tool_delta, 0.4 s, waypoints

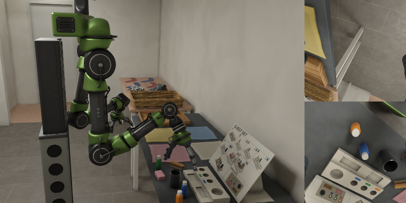R 142 581 1051, 0 100 0, -78 0 63, 126, tips 0 -75 146, 12 74 147, -12 74 147. L -194 684 1699, 22 88 43, -92 33 -21, 126, tips 0 75 145, 12 -74 147, -12 -74 147. Base. Camera 1632, 1 28 96, 100 -3 0

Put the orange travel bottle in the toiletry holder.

R500500506500500497485t500512500i500488500m500488500 L500500500 B501500500
